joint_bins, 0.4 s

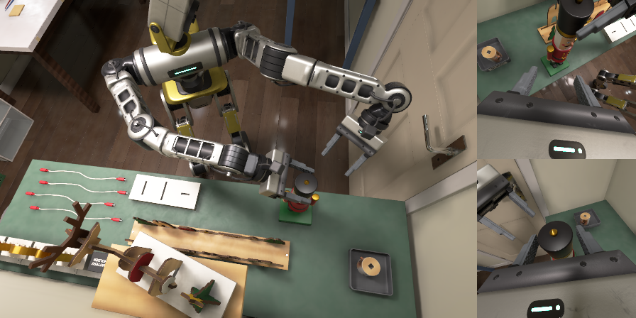R joints 97 -11 -79 42 99 -40 -13, 612 226 275, 42 78 -47, 88 -48 0, 73. L joints 119 2 115 56 90 104 68, 568 336 254, 27 -60 -75, -91 -41 0, 72. Torso joints 326. Base. Camera 791 57 941, -42 3 -91, 28 96 -10

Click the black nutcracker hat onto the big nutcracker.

129 134 127 137 126 128 134 185 128 128 128 128 128 128 128 167 128 128 128 128
